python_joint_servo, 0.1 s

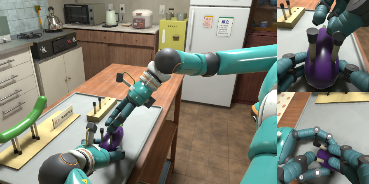R joints 107 9 -58 88 49 -70 151, 459 299 104, 32 63 -71, 65 -69 -32, 21, tips 0 -21 146, 12 17 147, -12 16 147. L joints 14 63 20 106 -61 65 -154, 461 318 37, 37 -81 -45, -91 -42 1, 45, tips 0 31 145, 12 -31 146, -12 -31 146. Torso joints 350. Base. Camera 72 643 450, 59 -69 -43, -76 -65 1
right.servo_j([1.860, 0.150, -1.012, 1.544, 0.851, -1.224, 2.638])
right.gripper.move(0.021)
right.move_thumb(0.000, -0.021, 0.146)
right.move_index(0.012, 0.017, 0.147)
right.move_middle(-0.012, 0.016, 0.147)
left.servo_j([0.248, 1.104, 0.354, 1.856, -1.069, 1.137, -2.682])
left.gripper.move(0.045)
left.move_thumb(0.000, 0.031, 0.145)
left.move_index(0.012, -0.031, 0.146)
left.move_middle(-0.012, -0.031, 0.146)
torso.move(0.350)
base.move(0.000, 0.000, 0.000)

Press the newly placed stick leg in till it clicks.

right.servo_j([1.852, 0.145, -1.031, 1.527, 0.848, -1.227, 2.631])
right.gripper.move(0.006)
right.move_thumb(0.000, -0.017, 0.145)
right.move_index(0.012, 0.016, 0.147)
left.servo_j([0.255, 1.107, 0.348, 1.854, -1.069, 1.136, -2.676])
left.gripper.move(0.030)
left.move_thumb(0.000, -0.002, 0.133)
left.move_index(0.012, -0.003, 0.137)
left.move_middle(-0.012, -0.003, 0.136)
